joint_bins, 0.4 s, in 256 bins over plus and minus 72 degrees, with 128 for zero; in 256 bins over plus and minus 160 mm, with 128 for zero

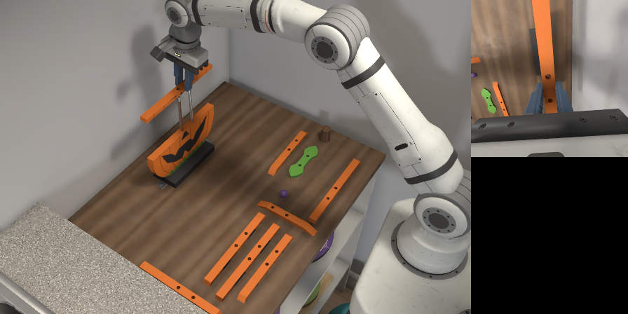R joints 7 42 65 0 68 90, 738 -80 277, 10 -1 -99, 99 -11 10, 19. Torso joints 506. Base. Camera 106 820 1168, 32 -60 -73, -88 -48 0

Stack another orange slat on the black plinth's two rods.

128 129 130 128 125 128 21 128 128 128 128
